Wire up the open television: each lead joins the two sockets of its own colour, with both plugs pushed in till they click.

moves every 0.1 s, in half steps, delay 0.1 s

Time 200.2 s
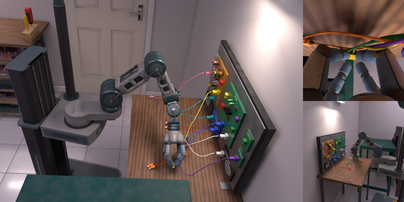C538 R552749451506568427574448458023t500478656i518500655m500520658r480500657e517646509

R490414521500484500500
R489410528499480501500
R490408533499476501500
R494406534500476500500
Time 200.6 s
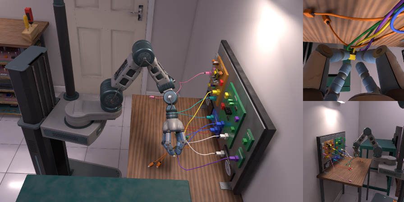C538 R550731455514568428579448466023t500478656i518500655m500520658r480500657e501634510

R497406534500476500500
R501406535500474500500
R507406535500474500500
R510406535500476500500
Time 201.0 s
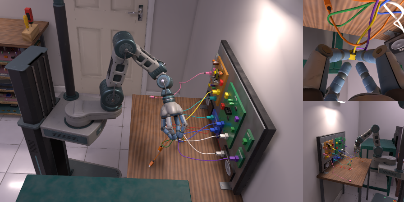C538 R550714461526568431583448480023t500478656i518500655m500520658r480500657e480626509

R514408537500476500500
R514408537499476501500
R514410534499476501500
R513422530500480500500
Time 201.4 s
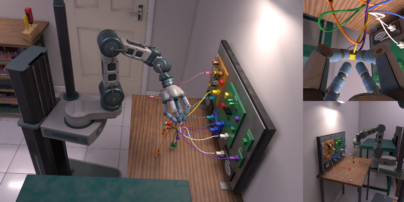C538 R552691471539568438585448498023t500478656i518500655m500520658r480500657e465625507

R510438524500484500500
R506466514
R501488504499498499500
R501500499
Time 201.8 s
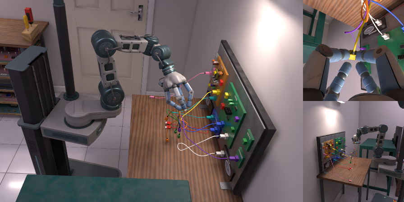C538 R554678476546568443585448508023t500478656i518500655m500520658r480500657e461625506

hold
hold
hold
hold
